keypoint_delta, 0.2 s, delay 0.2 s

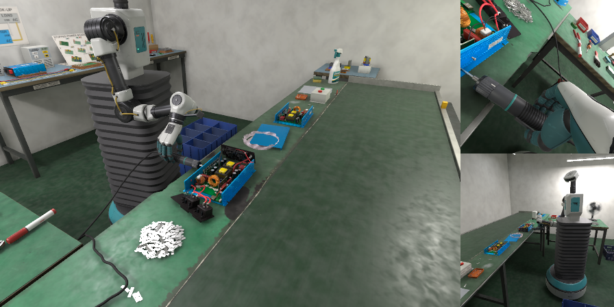R -225 535 942, 3 100 6, -47 7 -88, 33, tips 15 18 124, 21 66 126, 4 67 126, -12 67 121, -28 63 109. Base. Camera 556, 0 48 88, 100 0 0

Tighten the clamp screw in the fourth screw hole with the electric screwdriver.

R500499500494500486508498513t502530492i499486495m500493497r500495499l501498500 B500500500
